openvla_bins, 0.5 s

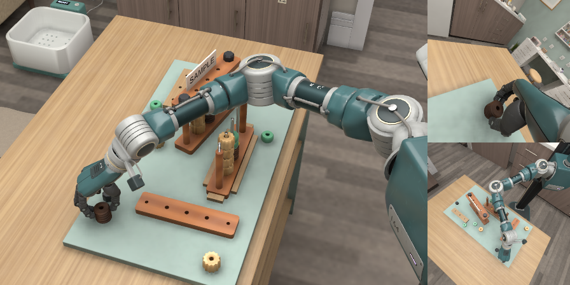R -258 151 1259, 0 69 72, -97 17 -17, 33, tips 15 19 124, 24 68 126, 6 67 126, -10 40 66, -22 39 59. Base. Camera 1064, 0 -69 -72

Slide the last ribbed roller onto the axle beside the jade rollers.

141 101 112 128 130 129 41 129 139 127 127 121 126 128 126 127 128 128 124 129 129 125 128 128 128
